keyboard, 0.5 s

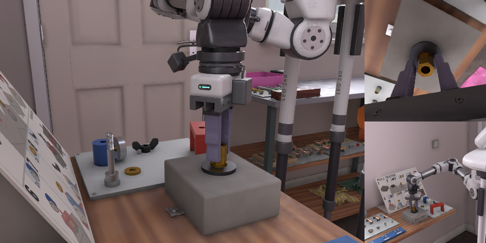R 57 171 479, 1 100 1, 46 -1 89, 31. Camera 256, 0 25 97, 100 0 0

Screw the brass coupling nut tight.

> q60
